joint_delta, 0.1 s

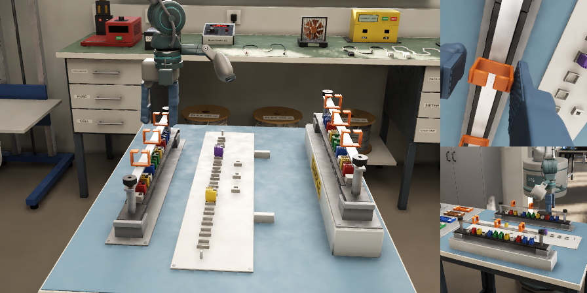R joints -33 53 103 -1 23 113, 483 290 105, 0 0 -100, 98 18 0, 49. Torso joints 411. Base. Camera 874 -800 504, -22 90 -38, 97 24 1

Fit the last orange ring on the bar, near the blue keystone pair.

R500474509500518499500 B500500500
